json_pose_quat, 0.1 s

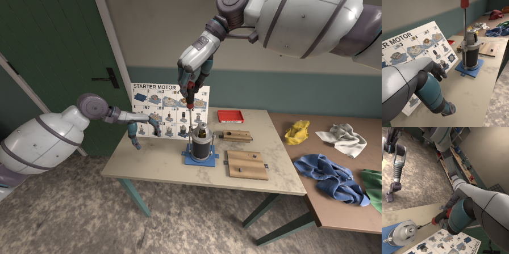R 643 50 372, 12 17 -98, -68 73 4, 11, tips 23 37 152, 25 82 155, 9 55 79. L 620 245 126, -18 -25 -95, -81 58 0, 84, tips 22 -6 153, 33 -110 155, 9 -110 154. Base. Camera 207 9 611, 72 7 -69, 9 -100 0
{"right": {"position": [0.643, 0.050, 0.372], "rotation": [0.089, -0.360, 0.927, 0.056], "gripper": 0.011, "thumb": [0.023, 0.037, 0.152], "index": [0.025, 0.082, 0.155], "middle": [0.009, 0.055, 0.079]}, "left": {"position": [0.620, 0.245, 0.126], "rotation": [0.139, 0.451, -0.879, 0.071], "gripper": 0.084, "thumb": [0.022, -0.006, 0.153], "index": [0.033, -0.110, 0.155], "middle": [0.009, -0.110, 0.154]}, "base": [0.000, 0.000, 0.000]}

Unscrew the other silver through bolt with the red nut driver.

{"right": {"position": [0.641, 0.049, 0.383], "rotation": [0.083, -0.360, 0.928, 0.053], "gripper": 0.000, "thumb": [0.028, 0.078, 0.135], "index": [0.031, 0.040, 0.135]}, "left": {"position": [0.618, 0.244, 0.126], "gripper": 0.085, "thumb": [0.022, -0.005, 0.153], "index": [0.034, -0.110, 0.155], "middle": [0.009, -0.111, 0.154]}}
